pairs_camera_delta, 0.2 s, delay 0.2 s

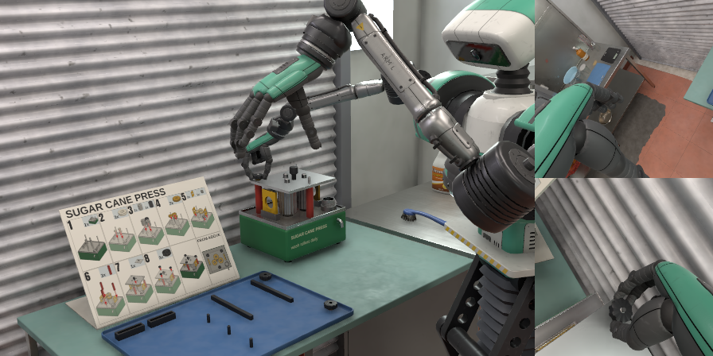R -27 -8 1965, 5 96 26, -94 -5 34, 24, tips 13 28 124, 24 66 126, 6 67 125, -9 40 60, -21 40 55. L 15 -50 985, 4 96 27, 98 -9 17, 96, tips 15 12 123, 21 -106 124, 4 -106 125, -13 -107 122, -28 -104 102. Base. Camera 739, -4 -96 -26

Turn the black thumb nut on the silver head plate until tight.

R: position x=+0 y=+1 z=+0 rotation rx=+1.9 ry=+38.0 rz=+10.5 grip=-15 thumb thumb_x=+4 thumb_y=+16 thumb_z=-4 index index_x=-2 index_y=-9 index_z=-2 middle middle_x=+0 middle_y=-7 middle_z=-2 ring ring_x=-1 ring_y=+1 ring_z=-3 little little_x=+0 little_y=+1 little_z=-3 | L: position x=+0 y=+0 z=+0 | base forward=+0 left=+0 turn_left=+0.0
